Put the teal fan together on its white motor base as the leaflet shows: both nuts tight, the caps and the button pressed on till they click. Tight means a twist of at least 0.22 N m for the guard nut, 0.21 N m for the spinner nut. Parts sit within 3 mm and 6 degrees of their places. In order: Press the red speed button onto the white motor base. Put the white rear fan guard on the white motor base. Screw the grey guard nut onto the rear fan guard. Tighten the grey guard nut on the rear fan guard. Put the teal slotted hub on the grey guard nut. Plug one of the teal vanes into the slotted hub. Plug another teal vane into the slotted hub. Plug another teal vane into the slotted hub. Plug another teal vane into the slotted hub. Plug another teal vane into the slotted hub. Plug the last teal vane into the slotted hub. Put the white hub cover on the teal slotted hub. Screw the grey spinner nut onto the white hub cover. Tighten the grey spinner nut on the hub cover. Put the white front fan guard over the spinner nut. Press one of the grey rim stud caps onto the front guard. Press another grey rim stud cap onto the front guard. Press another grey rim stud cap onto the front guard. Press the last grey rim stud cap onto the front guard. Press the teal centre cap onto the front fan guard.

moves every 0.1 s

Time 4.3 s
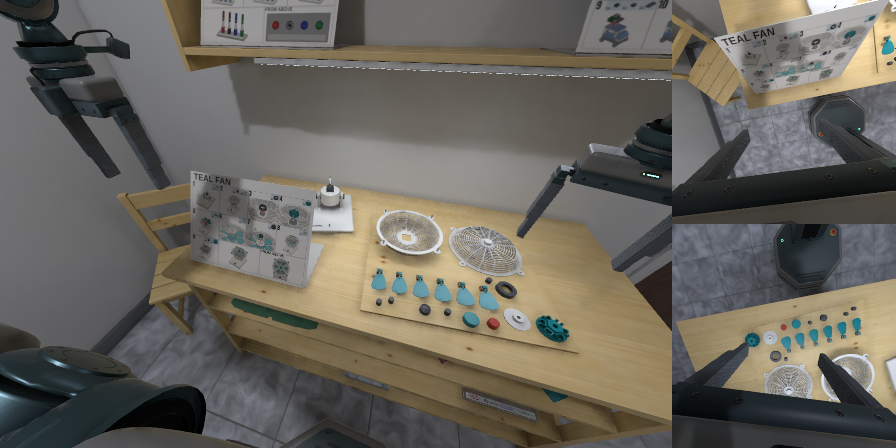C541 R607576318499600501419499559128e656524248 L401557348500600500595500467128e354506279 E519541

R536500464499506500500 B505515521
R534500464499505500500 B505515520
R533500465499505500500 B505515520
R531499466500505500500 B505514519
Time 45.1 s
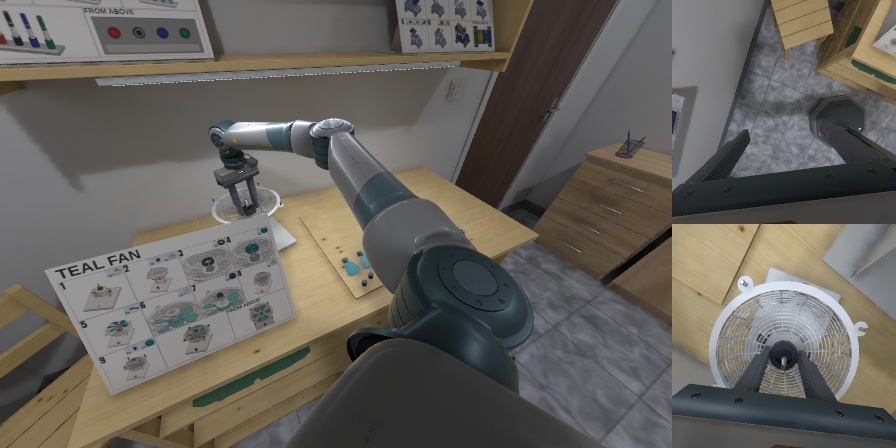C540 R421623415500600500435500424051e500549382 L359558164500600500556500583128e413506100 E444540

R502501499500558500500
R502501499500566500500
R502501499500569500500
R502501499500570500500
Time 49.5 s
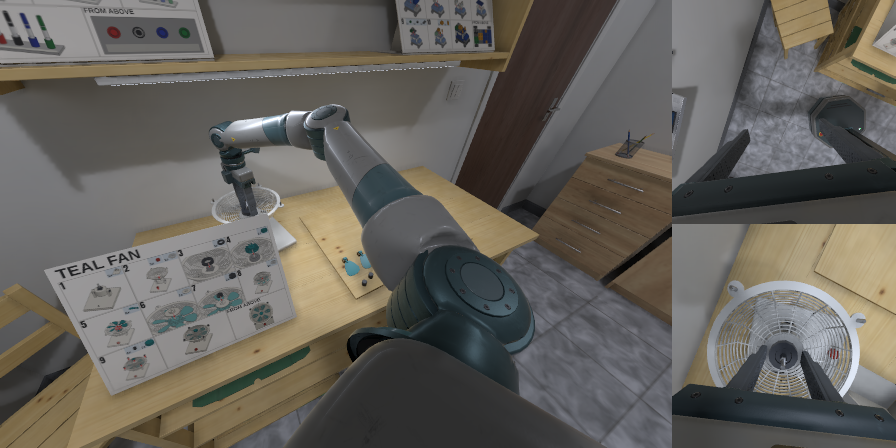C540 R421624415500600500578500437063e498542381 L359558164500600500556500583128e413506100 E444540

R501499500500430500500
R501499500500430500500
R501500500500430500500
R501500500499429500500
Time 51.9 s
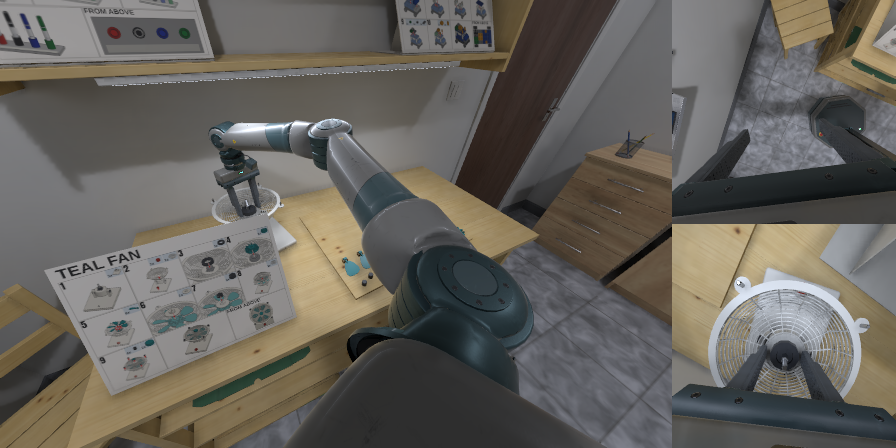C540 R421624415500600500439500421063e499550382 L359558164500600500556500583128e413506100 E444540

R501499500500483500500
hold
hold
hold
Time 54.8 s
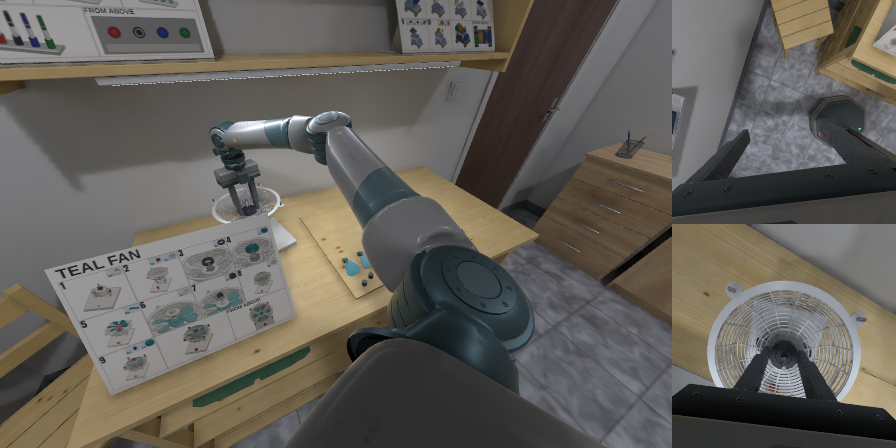C540 R421624415500600500578501562051e499546382 L359558164500600500556500583128e413506100 E444540

R503499500500572499500e494496498
R502499500500571499500
R502499500500571499500
R502499500500571499500
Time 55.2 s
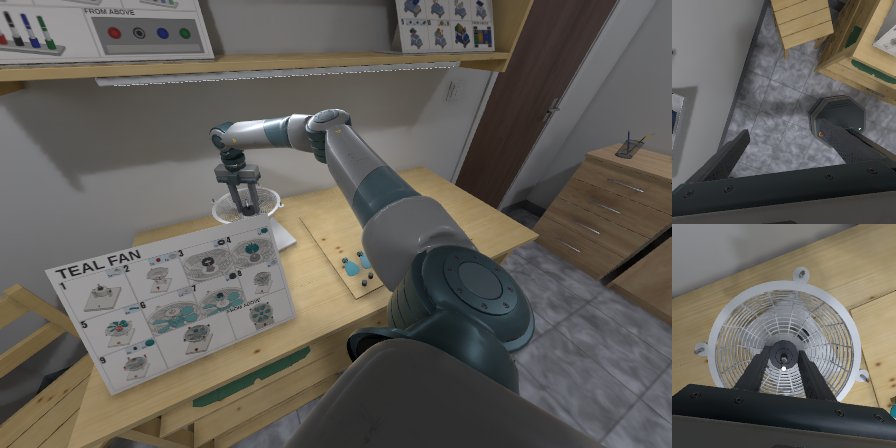C540 R421624415499600500599500484051e499544382 L359558164500600500556500583128e413506100 E444540

R502499500500571499500
R502499500500571499500
R502499500500571499500e493495497
R502499500500569499500
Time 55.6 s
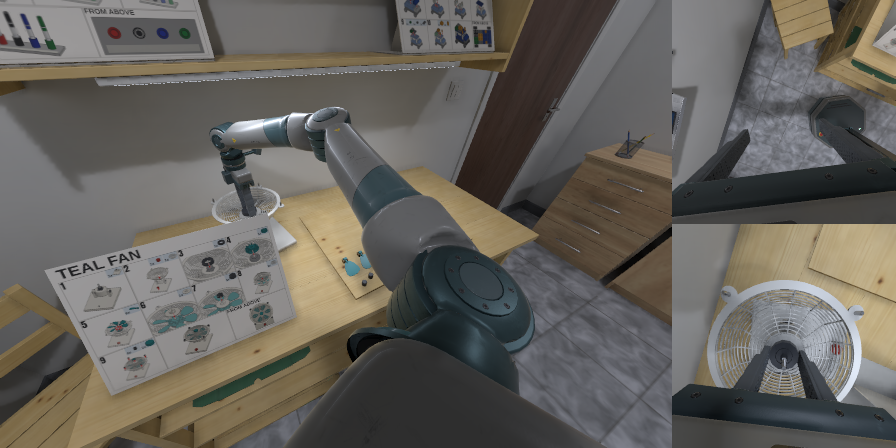C540 R421624415500600500564500423051e499543382 L359558164500600500556500583128e413506100 E444540

R502499500500559499500
R502499500500546499500
R502499500500528499500
hold
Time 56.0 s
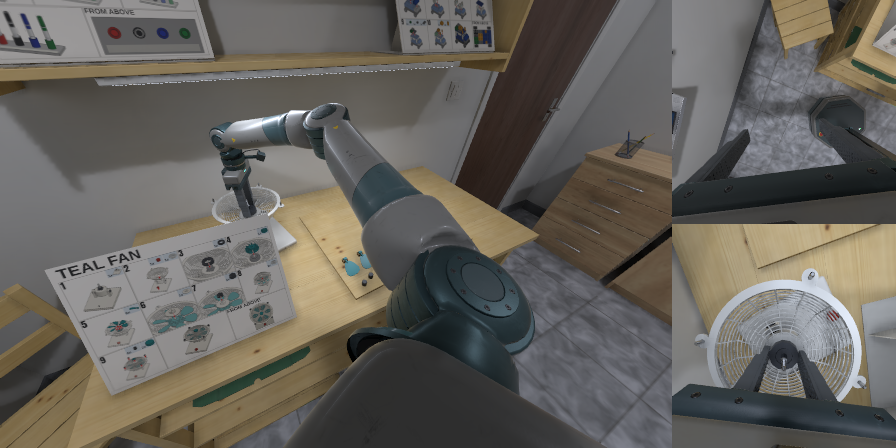C540 R421624415500600500504500400051e498542381 L359558164500600500556500583128e413506100 E444540

hold
hold
hold
R502499500500500500512
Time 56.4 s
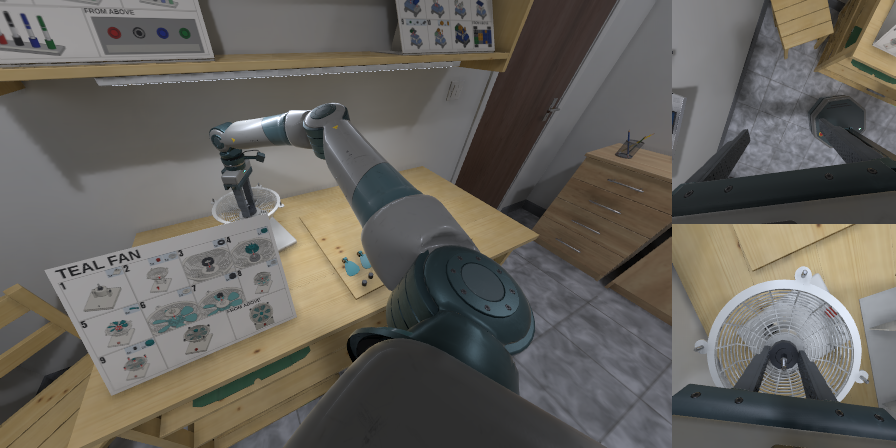C540 R421624415500600500497500400051e498542381 L359558164500600500556500583128e413506100 E444540

hold
hold
hold
R501499499500497499500
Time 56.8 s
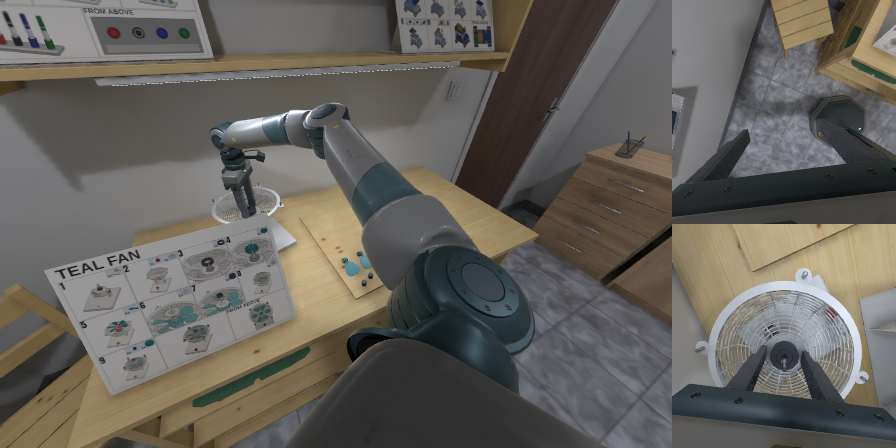C540 R421624415500600500497500400063e498542381 L359558164500600500556500583128e413506100 E444540

R501499499500487500500
R501499499500474500500
R501500500499456500500
R501500500499443500500
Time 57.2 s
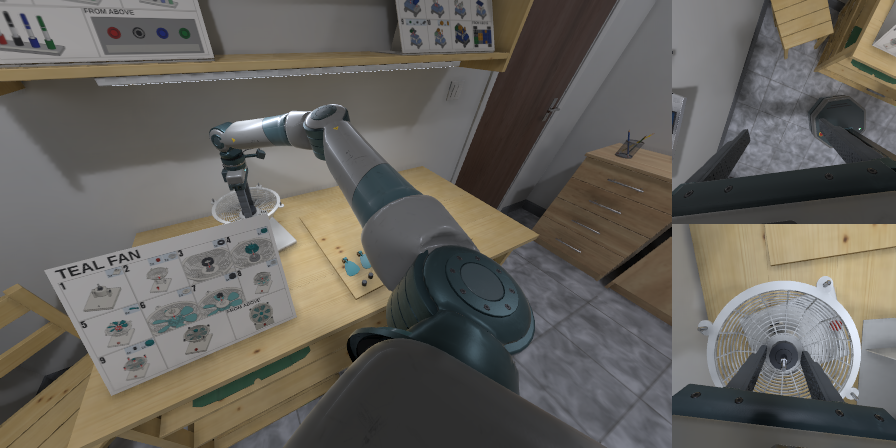C540 R421624415500600500522500402063e498542381 L359558164500600500556500583128e413506100 E444540

R501499500499434500500
R501499500500431500500e498502499
R501499499500430501500
R501499499500430501500
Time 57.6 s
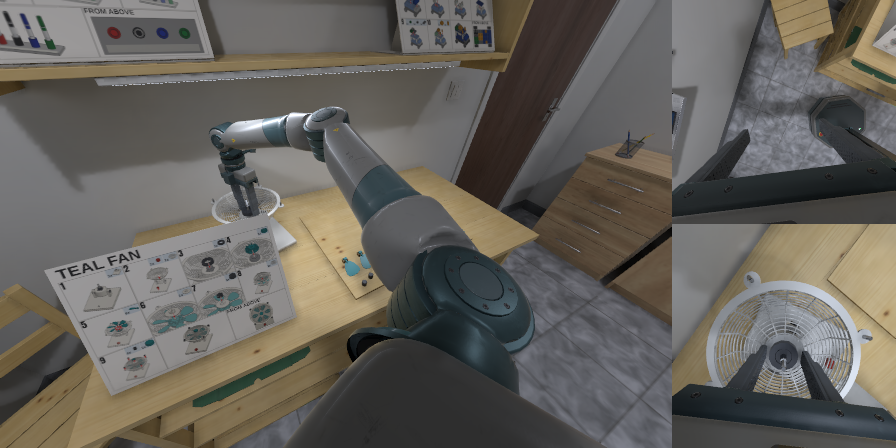C540 R421624415500600500589500454063e498543381 L359558164500600500556500583128e413506100 E444540

R501499499500430501500
R501499500500430500500
R501499500500429500500
R501499500499429500500
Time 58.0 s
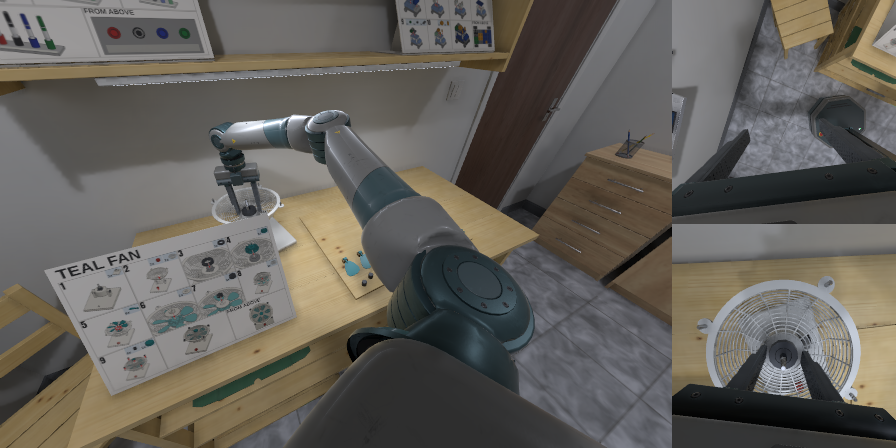C540 R421624415500600500594500534063e499545382 L359558164500600500556500583128e413506100 E444540

R501499500499430500500
R502499500500430500500
R501499499500430501500e499501500
R501499500500430501500
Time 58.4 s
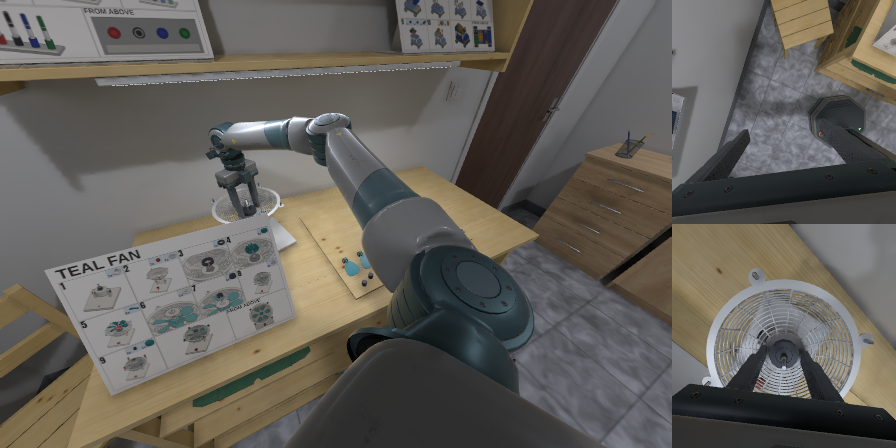C540 R421624415500600500540500592063e499547382 L359558164500600500556500583128e413506100 E444540

R501499500499430500500
R502500500499430500500
R501500500499429500500
R501499500500429501500
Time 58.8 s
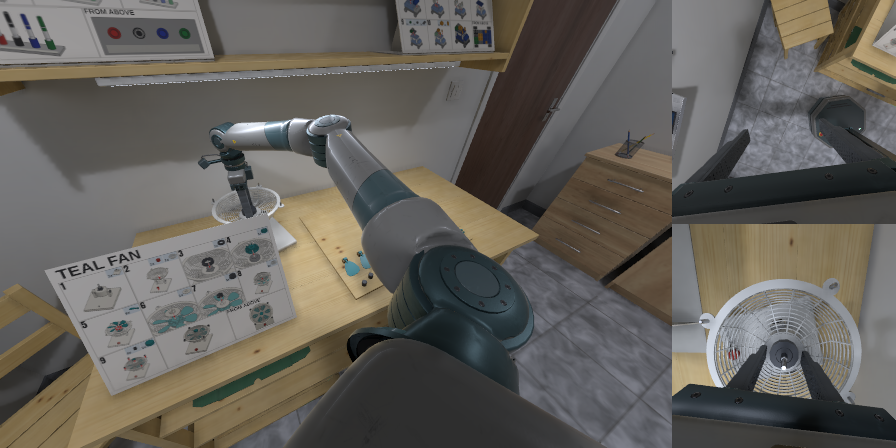C540 R421624415500600499461501592063e499547382 L359558164500600500556500583128e413506100 E444540

R501499500500430500500
R502499499500430500500
R501499499499430500500
R501499500499430500500
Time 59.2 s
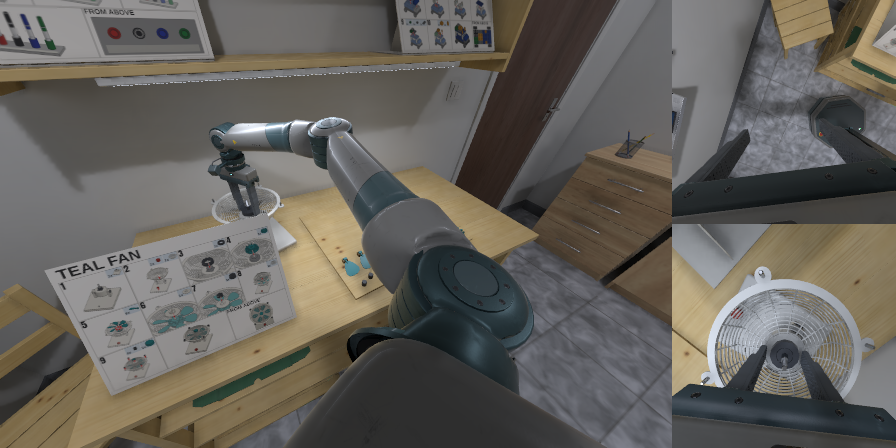C540 R421624415500600500406500535063e500549382 L359558164500600500556500583128e413506100 E444540

R501499500499430500500e497501498
R501499500500429500500
R501499499500429500500
R501498499500431500500
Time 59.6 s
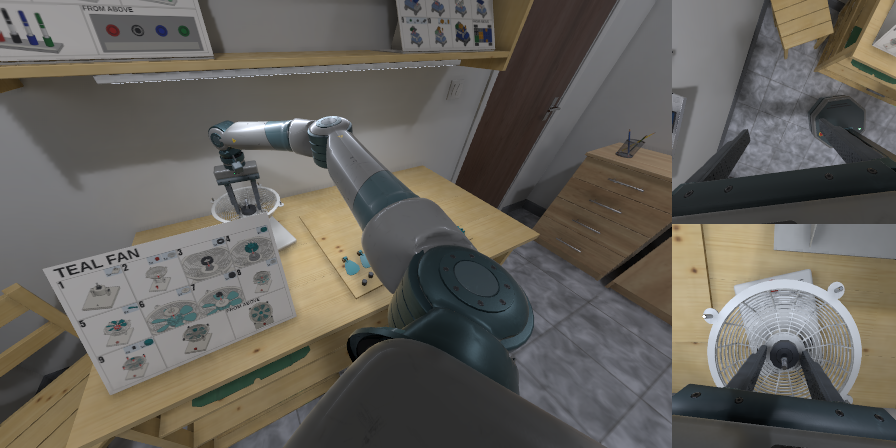C540 R421623415500600500411500455063e499548382 L359557164500600500556500583128e413506100 E444540

R501499500499441500500
R501500500499453500500
R501500500500470500500
R501499499500483500500
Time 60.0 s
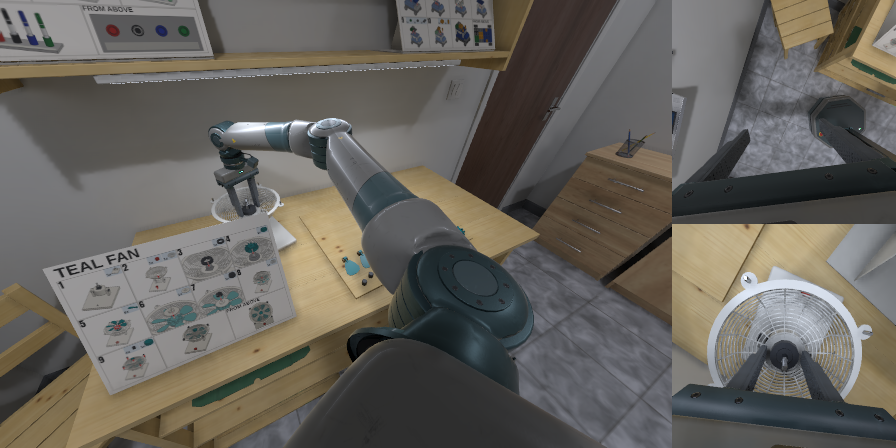C540 R421623415501600499444500417063e499549382 L359557164500600500556500583128e413506100 E444540

hold
hold
hold
R501499500500500501460
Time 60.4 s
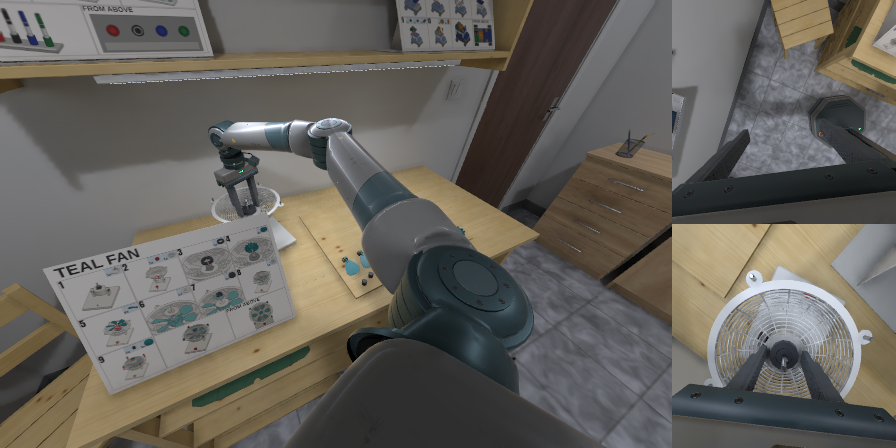C540 R421623415501600499447500415063e499549382 L359557164500600500556500583128e413506100 E444540

R501500500500500501460
R502500500500500500460
R502500500500500500490
R502500500500502500490
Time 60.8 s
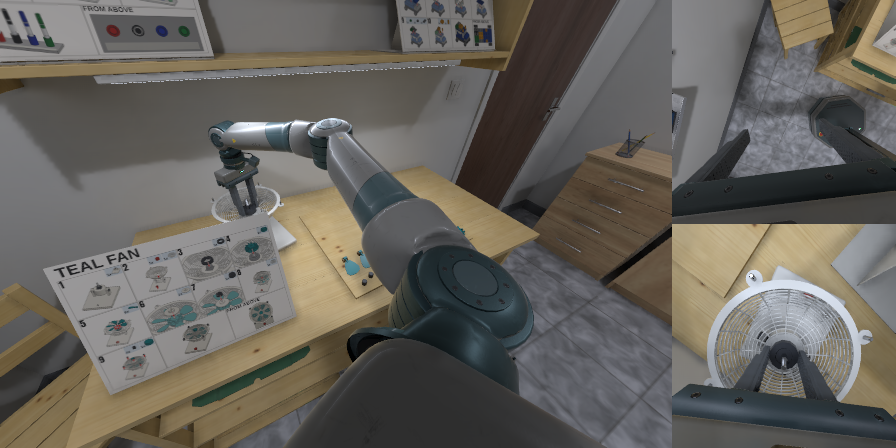C540 R421623415500600499447500415051e499549382 L359557164500600500556500583128e413506100 E444540

R502500500500513500490
R502500500500526500500
R502500500500544500500e498497499
R502500500501558500500
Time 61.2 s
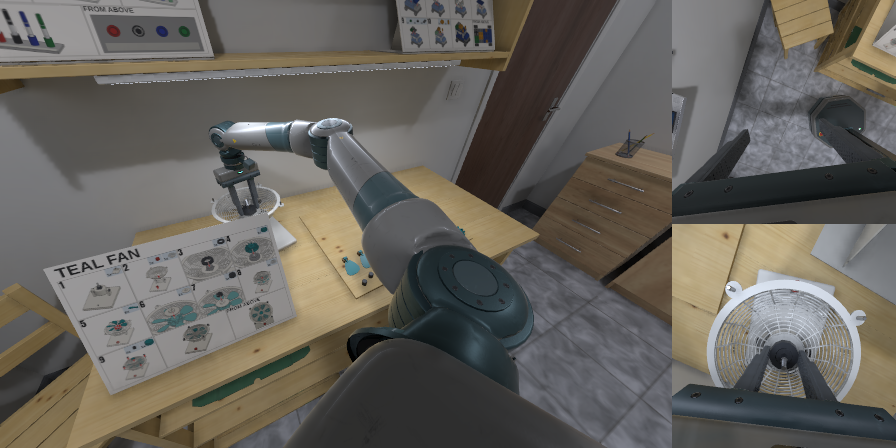C540 R421624415500600499422500437051e500549382 L359557164500600500556500583128e413506100 E444540

R502500500501566500500
R502500500501570500500
R502500500501571499500
R502500500500571499500
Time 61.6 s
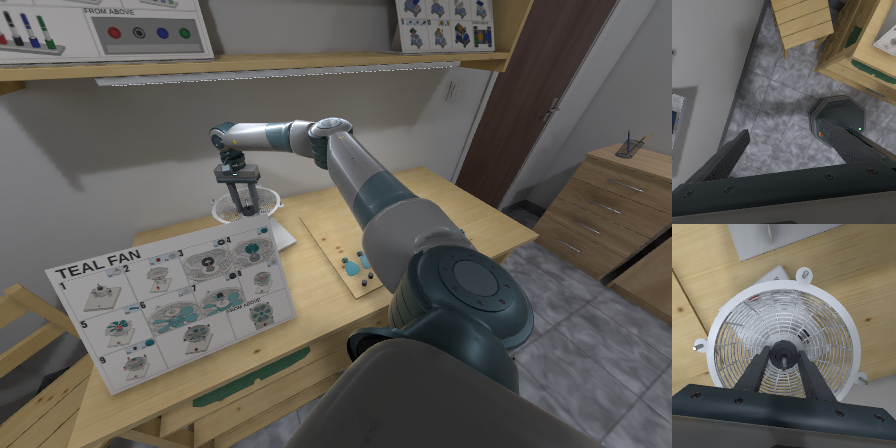C540 R421624415500600499401500512051e500549382 L359558164500600500556500583128e413506100 E444540

R502500500500571499500e495497498
R502500500500571499500
R502500500500571499500
R503500500500571499500
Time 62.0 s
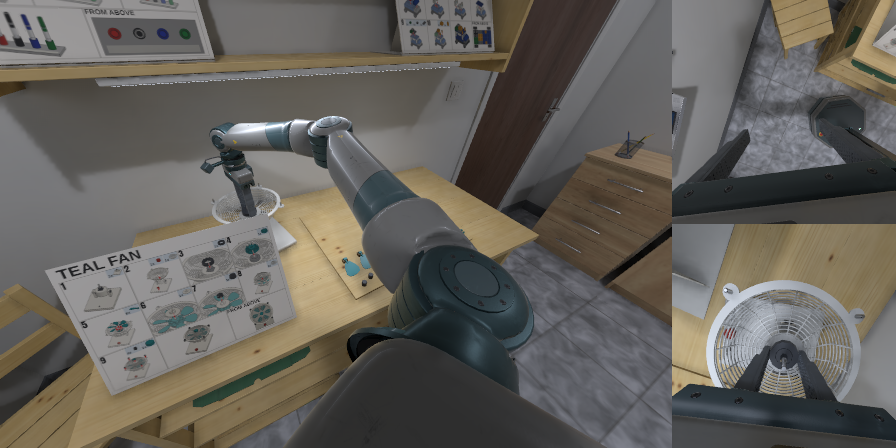C540 R421624415499600500441500581051e500548382 L359558164500600500556500583128e413506100 E444540

R503500500500571499500
R503500500500571499500
R503500500500571499500e494496498
R503500500500571499500
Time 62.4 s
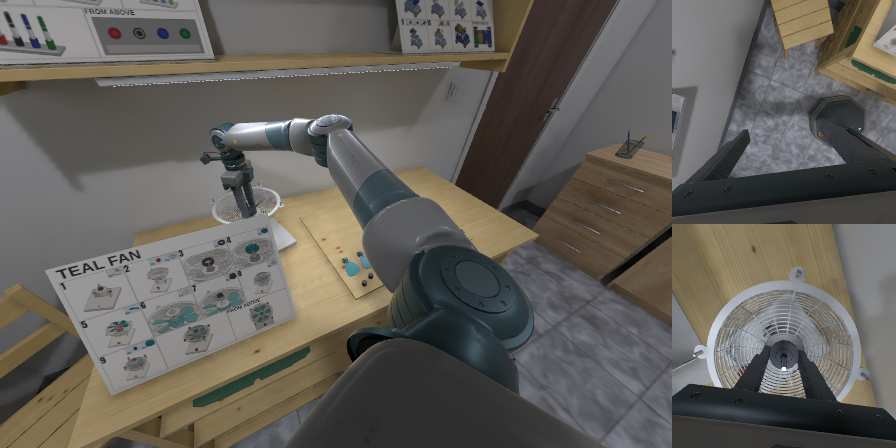C540 R421624415499600500508500600051e500547382 L359558164500600500556500583128e413506100 E444540

R503500500500571499500
R503500500500571499500
R503500500500571499500
R503500500500571499500
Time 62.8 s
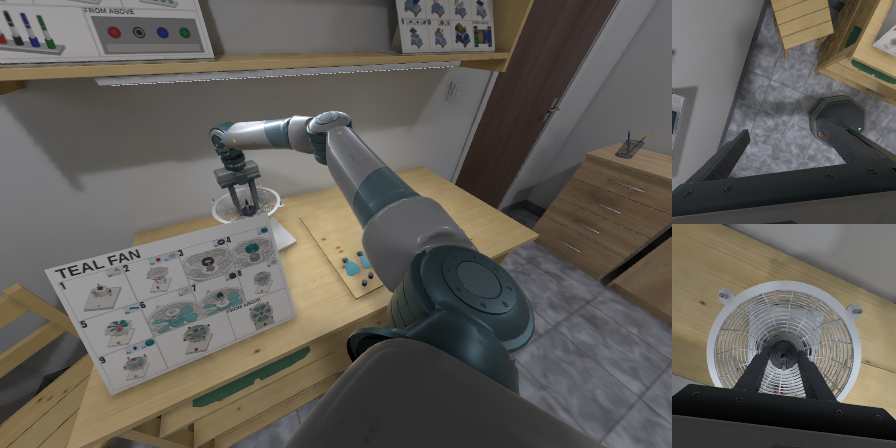C540 R421624415499600500579500562051e500546382 L359558164500600500556500583128e413506100 E444540

R503500499500571499500
R502500499500571499500e495496497
R502500499500571499500
R502500499500571499500
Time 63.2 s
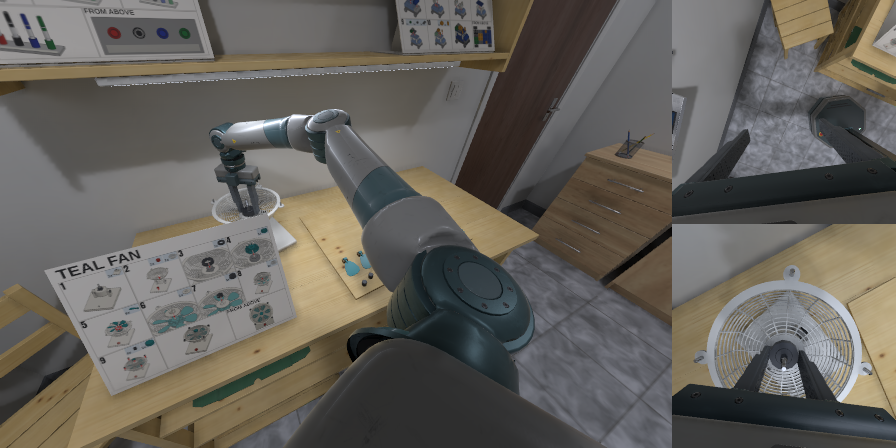C540 R421624415500600500599500485051e499545382 L359558164500600500556500583128e413506100 E444540

R502500499500571500500
R502500500500571500500
R502500500500571500500e494496498
R502500500500569500500
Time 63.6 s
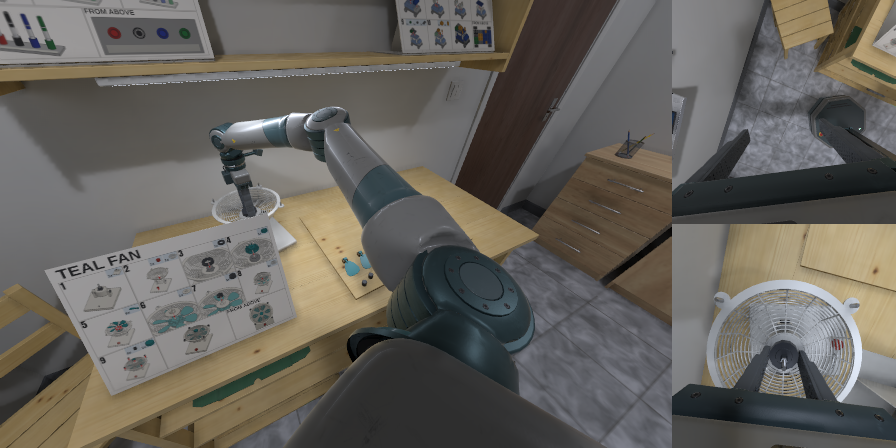C540 R421625415500600500556500417051e499543381 L359558164500600500556500583128e413506100 E444540

R502500500500559500500
R502500500500546500500
R502500500500528500500
hold
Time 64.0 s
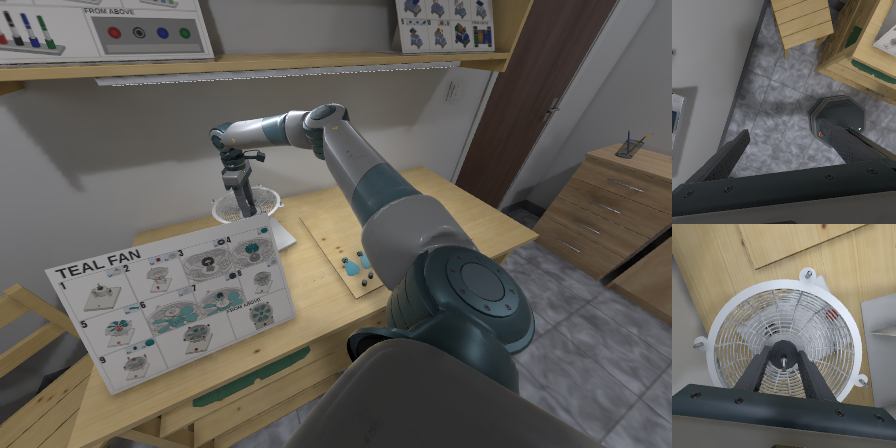C540 R421624415500600500499500400051e498542381 L359558164500600500556500583128e413506100 E444540

hold
hold
hold
R502500500500500500512
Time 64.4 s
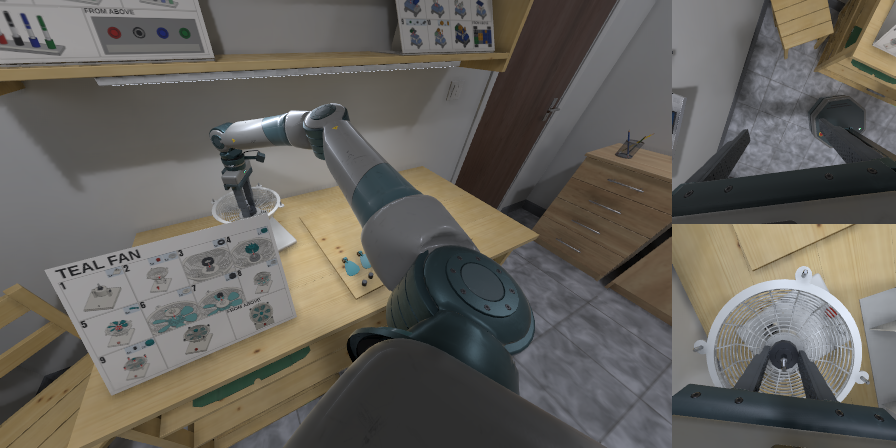C540 R421624415500600500497500400053e498542381 L359558164500600500556500583128e413506100 E444540

hold
hold
hold
R500498499500498500500
R501498499500487500500
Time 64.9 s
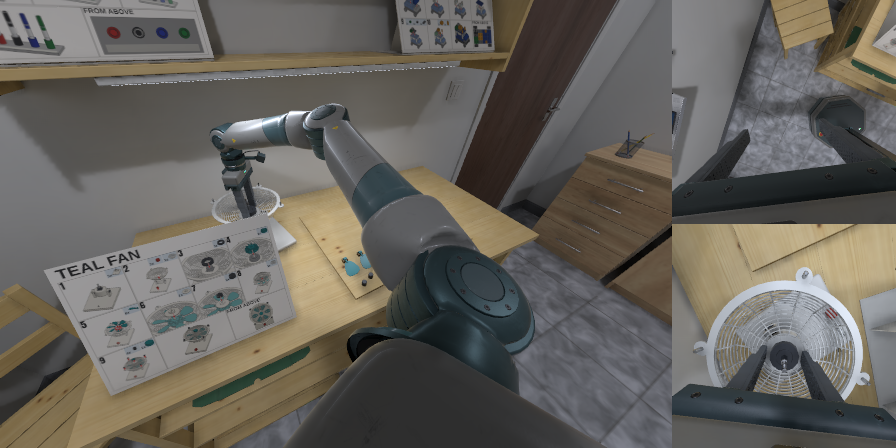C540 R421625415500600500497500400063e498542381 L359558164500600500556500583128e413506100 E444540

R501499499500474500500
R501499500500459500500
R501499500500448500500
R501499500500441500500
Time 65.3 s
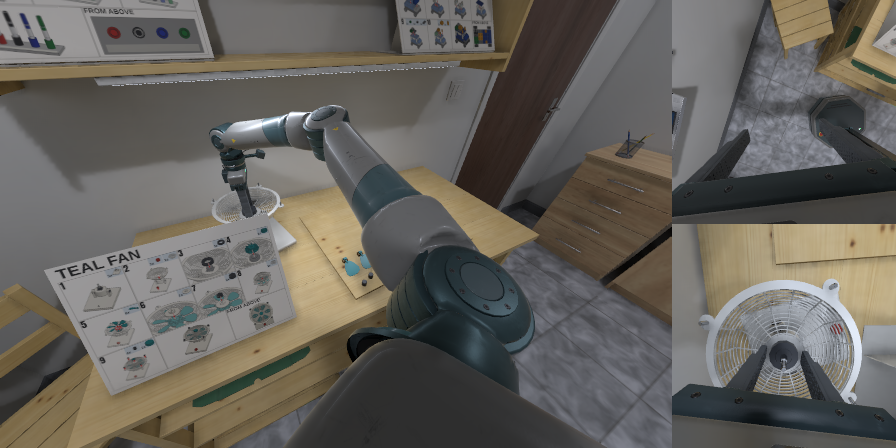C540 R421624415500600500536500407063e498543381 L359558164500600500556500583128e413506100 E444540

R501499500499439500500
R501499499499438500500e497503499
R501500500500438500500
R501499499500438501500
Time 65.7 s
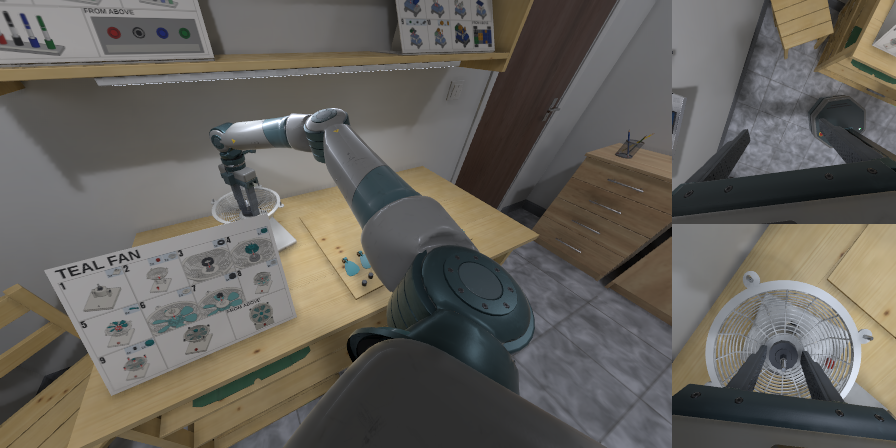C540 R421625415501600499588499453063e498544381 L359558164500600500556500583128e413506100 E444540

R501499500500438501500
R501499500499438500500
R501499500500438500500
R501499500500438500500
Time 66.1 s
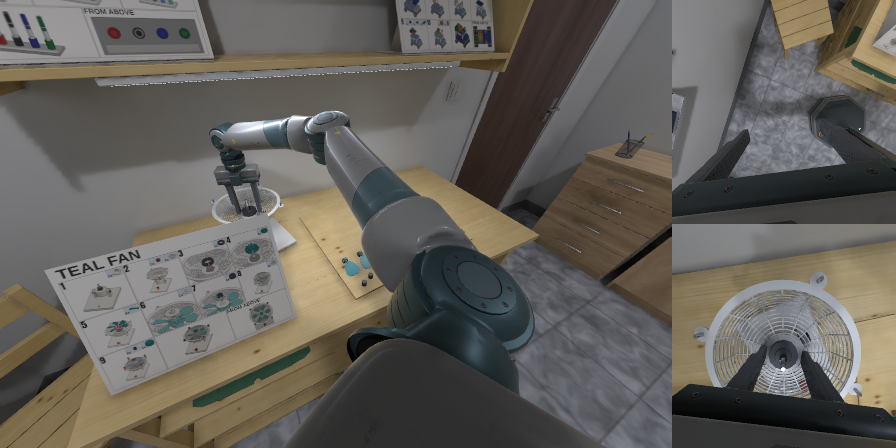C540 R421625415500600499597500523063e498546382 L359558164500600500556500583128e413506100 E444540

R501500499500440501500
R502500499499447500500
R502499500499456500500
R502499500500471500500e496498499
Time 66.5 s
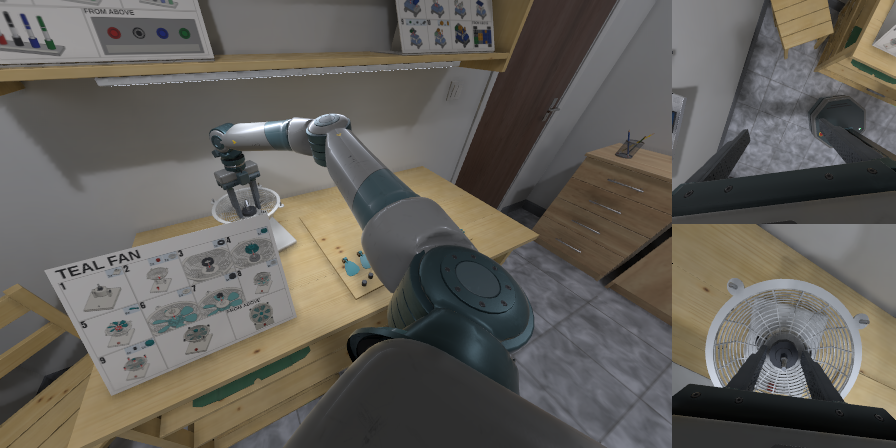C540 R421625415501600499565500576063e499547382 L359558164500600500556500583128e413506100 E444540

R501499500500483500500
hold
hold
hold
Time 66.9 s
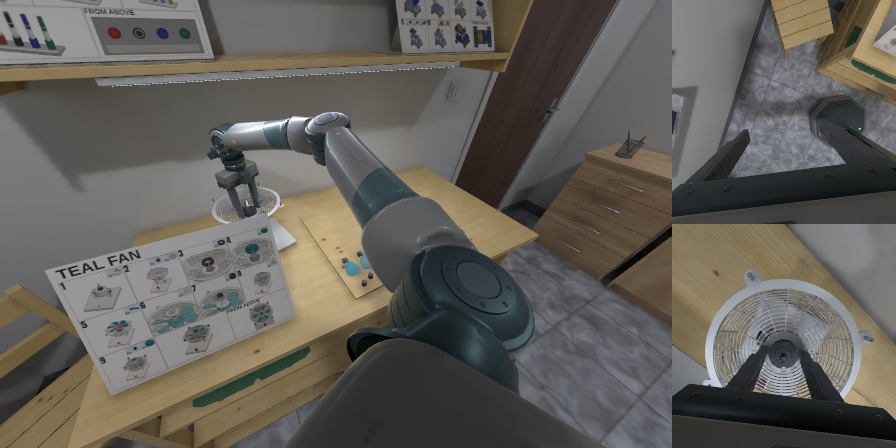C540 R421625415501600500552500585063e499546382 L359558164500600500556500583128e413506100 E444540

R501499500500500501460
R501499500500500501460
R501499500500500500460
R501499500500500500490
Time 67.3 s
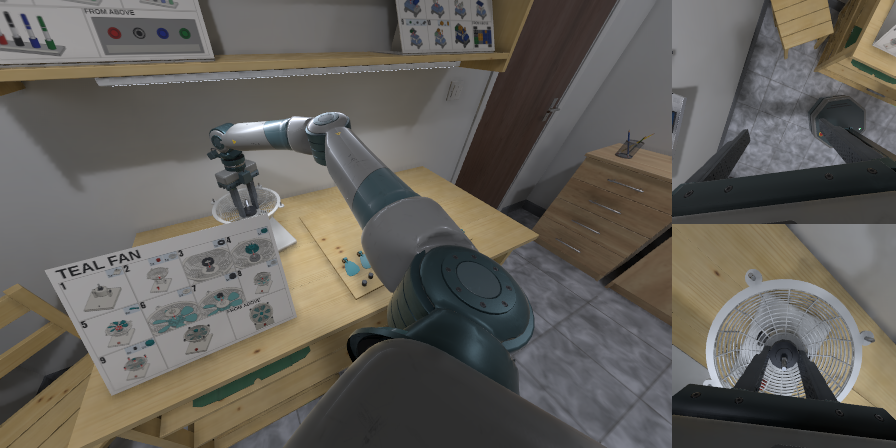C540 R421625415500600499552500585051e499546382 L359558164500600500556500583128e413506100 E444540

R501499500500502500490
R501499500500513500490
R501499500500526500500
R502499500500539500500
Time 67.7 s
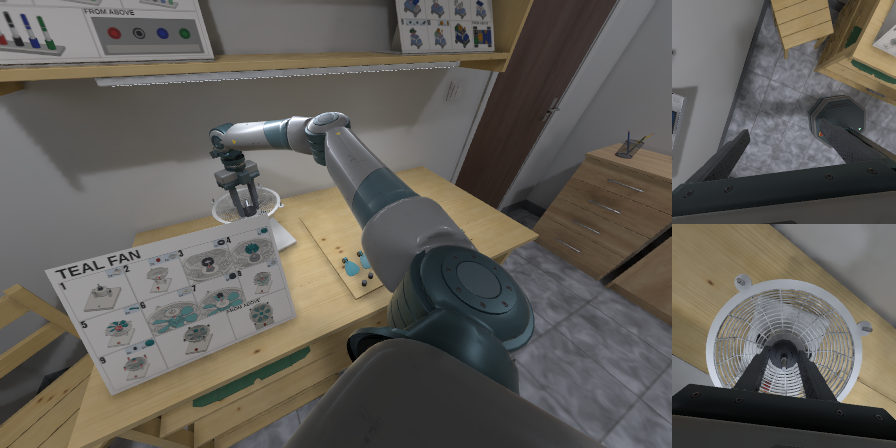C540 R421625415500600499566500575051e499546382 L359558164500600500556500583128e413506100 E444540

R502499500501547500500
R502499500501552500500
R502499500501554500500
R502499500501554500500
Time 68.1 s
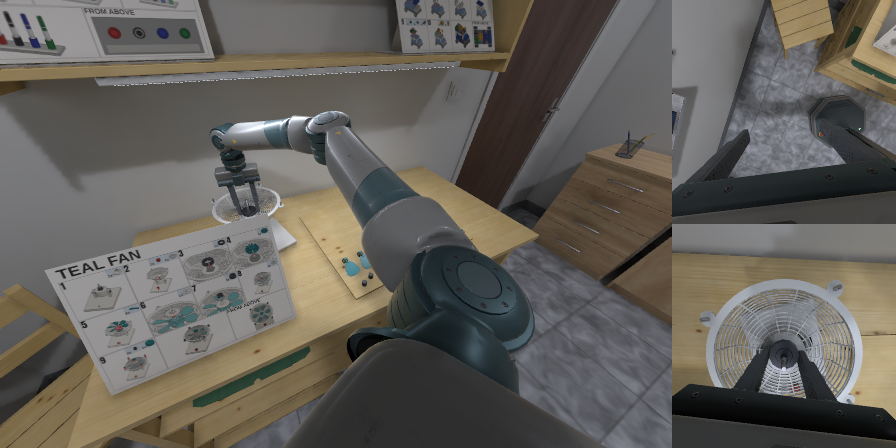C540 R421625415500600499595500532051e499546382 L359558164500600500556500583128e413506100 E444540

R502499500501554499500
R502499501501554499500
R502499501501554499500
R502499501501552499500e494494497
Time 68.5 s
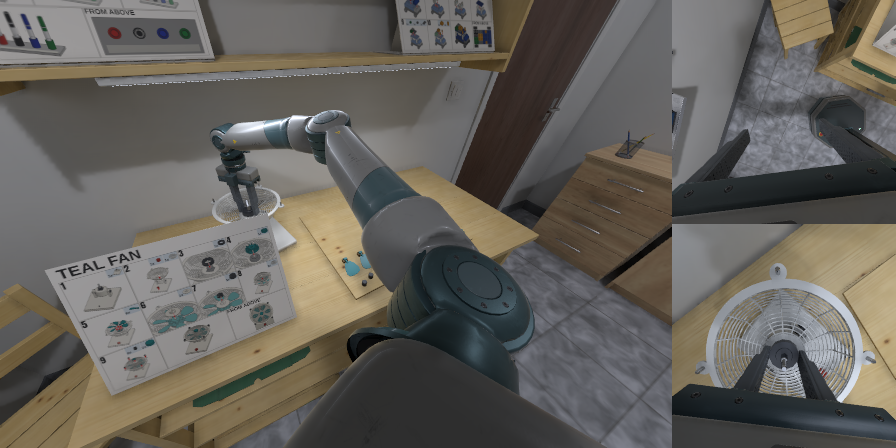C540 R421625415500600499593500463051e499545382 L359558164500600500556500583128e413506100 E444540

R502499501501548499500
R503499500501542499500
R503499500500535499500
R503499500500529499500
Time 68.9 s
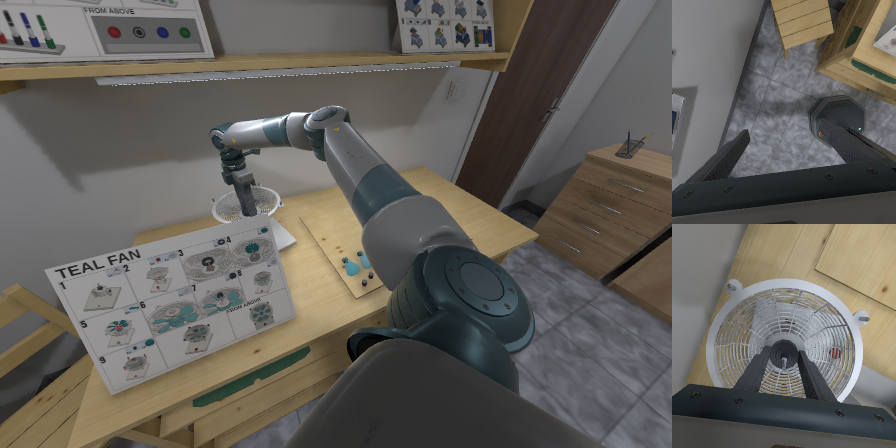C540 R421625415500600500570500429051e499543381 L359558164500600500556500583128e413506100 E444540

R503499500500525499500
R503499500500521499500
R502499500500518499500
R502499500500515499500
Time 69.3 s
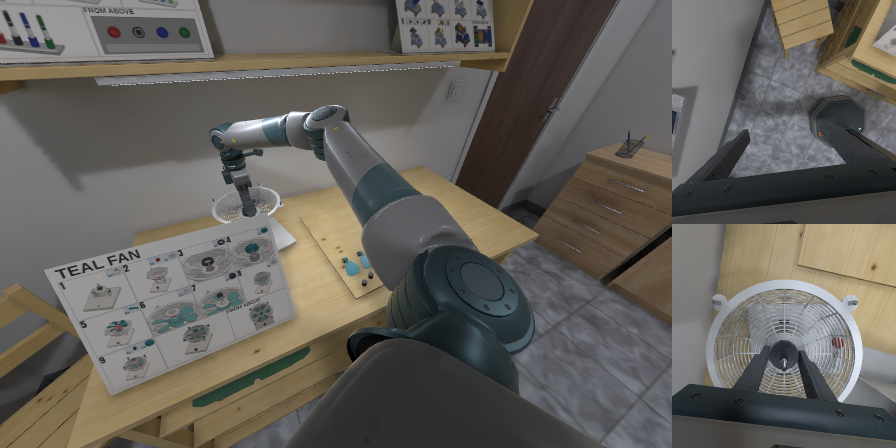C540 R421625415500600500551500414052e498543381 L359558164500600500556500583128e413506100 E444540

R502499499500513500500
R502499499500510500500
hold
hold
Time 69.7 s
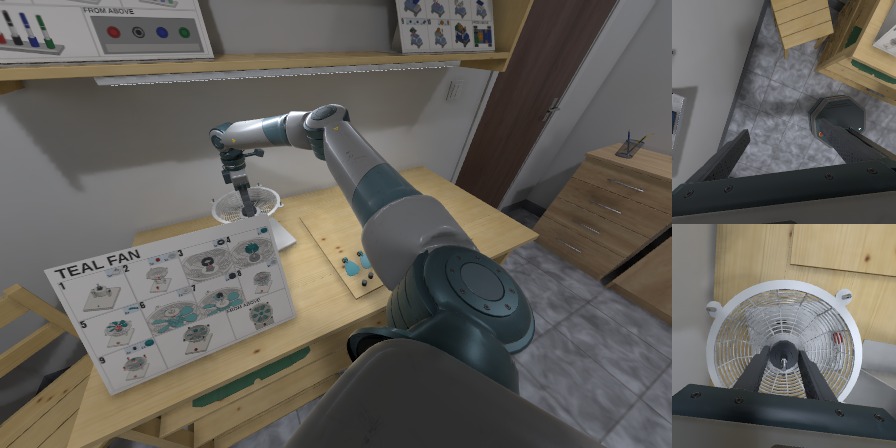C540 R421624415500600500545500411052e499542381 L359558164500600500556500583128e413506100 E444540

hold
R502499499499503500510
R502499499499503500509
hold
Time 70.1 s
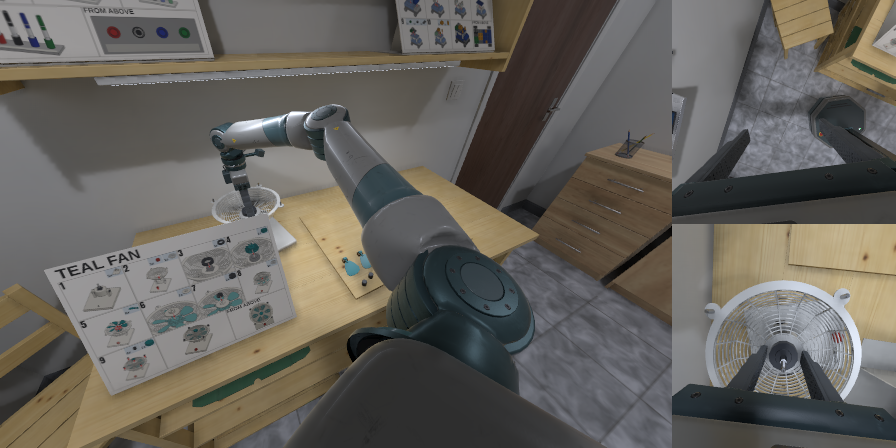C540 R422624415500600500543500410061e499542381 L359558164500600500556500583128e413506100 E444540

R500499500
R500499500
R500493500
R501486499
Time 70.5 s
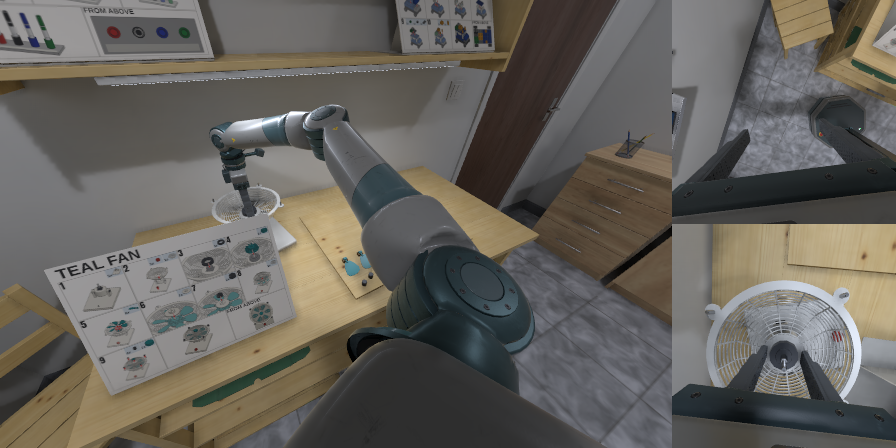C540 R421624415500600499542499409061e498542381 L359558164500600500556500583128e413506100 E444540

R501473499
R502463499
R507451499
R515446500500500500520
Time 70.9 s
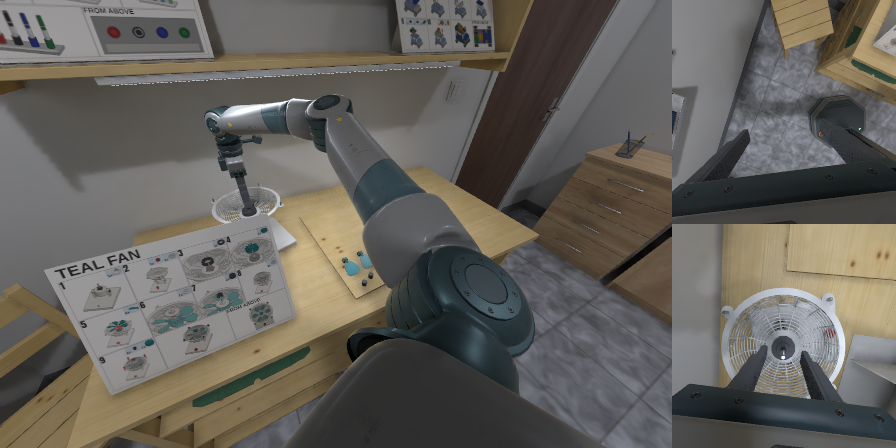C540 R422611415500600499542499409061e500537381 L359558164500600500556500583128e413506100 E444540

R537455499
R559470499500499500500
R576487499
R582497499500498500500
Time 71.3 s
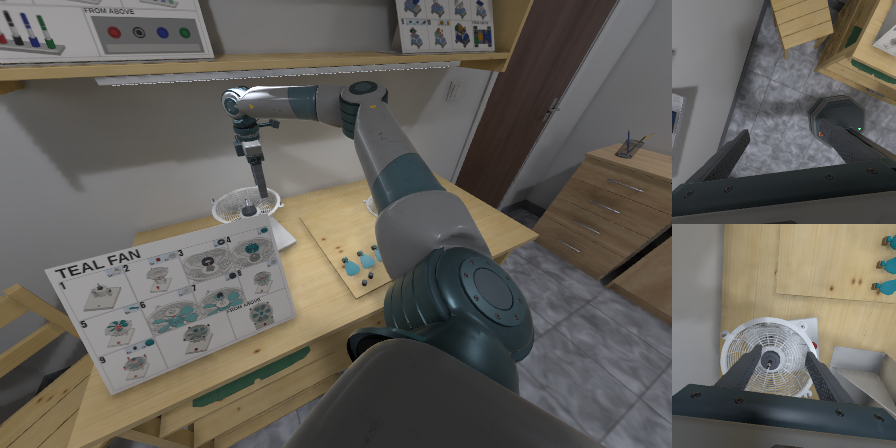C540 R441601415500600500543500410081e517531384 L359558164500600500556500583128e413506100 E444540

R584503499e580506505
R584506498499498499500
R584508498
R585510497499498499500
